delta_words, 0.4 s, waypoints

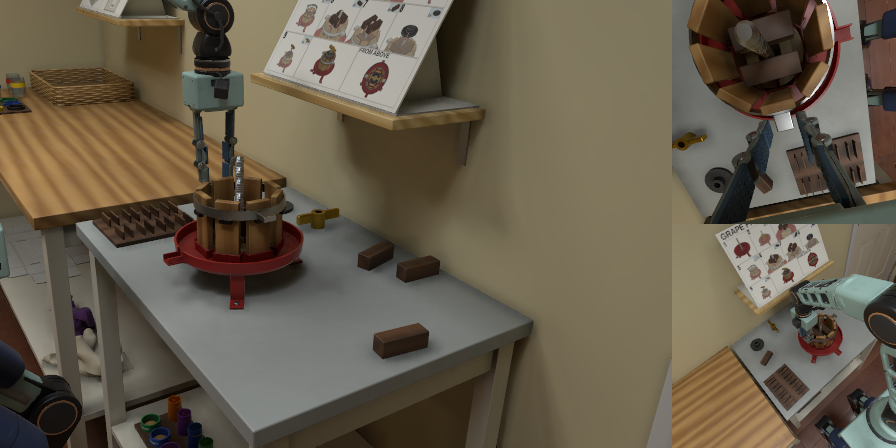R -208 374 1179, 1 100 -1, -82 1 -58, 36. Base. Camera 550, 2 37 93, 100 -5 0

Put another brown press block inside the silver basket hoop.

R left 5 up 25 away 26 tipaway 1 ccw 14 B500500500
